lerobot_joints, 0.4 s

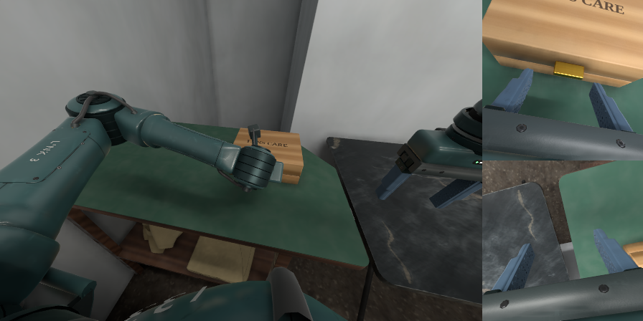R joints 99 60 -70 124 105 -108 66, 358 -238 175, 9 0 -100, -1 100 0, 79. L joints 97 24 -100 123 -135 89 102, 469 41 81, 73 0 -69, -1 -100 0, 75. Torso joints 265. Base. Head 13 39. Camera 113 19 404, 76 17 -63, 22 -98 0
{"right_j1.pos": 99.0, "right_j2.pos": 60.3, "right_j3.pos": -70.3, "right_j4.pos": 123.7, "right_j5.pos": 105.0, "right_j6.pos": -108.1, "right_j7.pos": 65.8, "right_grip.pos": 71, "left_j1.pos": 96.7, "left_j2.pos": 24.1, "left_j3.pos": -99.7, "left_j4.pos": 122.8, "left_j5.pos": -134.7, "left_j6.pos": 89.3, "left_j7.pos": 101.6, "left_grip.pos": 68, "t1.pos": 265.2, "forward.pos": 0.0, "left.pos": 0.0, "turn_left.pos": 0.0, "pan.pos": 12.6, "tilt.pos": 39.0}

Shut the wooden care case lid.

{"right_j1.pos": 99.1, "right_j2.pos": 60.2, "right_j3.pos": -70.3, "right_j4.pos": 123.7, "right_j5.pos": 105.0, "right_j6.pos": -108.2, "right_j7.pos": 65.8, "right_grip.pos": 71, "left_j1.pos": 101.8, "left_j2.pos": 37.0, "left_j3.pos": -93.2, "left_j4.pos": 130.9, "left_j5.pos": -118.0, "left_j6.pos": 89.4, "left_j7.pos": 94.5, "left_grip.pos": 76, "t1.pos": 264.7, "forward.pos": -0.1, "left.pos": 0.0, "turn_left.pos": 0.0, "pan.pos": 12.7, "tilt.pos": 39.0}
